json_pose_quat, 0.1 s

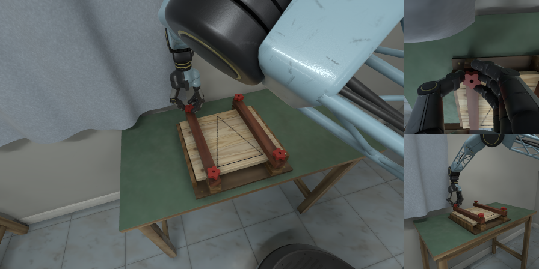R 892 59 886, 0 0 -100, -40 -92 0, 25, tips 0 -25 174, 30 7 174, 0 23 178, -30 15 176. Base. Camera 330 337 1385, 58 -34 -74, -56 -83 -5
{"arm": {"position": [0.892, 0.059, 0.886], "rotation": [0.001, -0.979, 0.205, -0.001], "gripper": 0.025, "thumb": [0.000, -0.025, 0.174], "index": [0.030, 0.007, 0.174], "middle": [0.000, 0.023, 0.178], "ring": [-0.030, 0.015, 0.176]}, "base": [0.000, 0.000, 0.000]}

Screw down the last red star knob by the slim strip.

{"arm": {"position": [0.891, 0.058, 0.885], "rotation": [0.002, -0.976, 0.218, 0.000], "gripper": 0.010, "thumb": [0.000, -0.006, 0.167], "middle": [0.000, 0.006, 0.173], "ring": [-0.030, 0.006, 0.173]}}
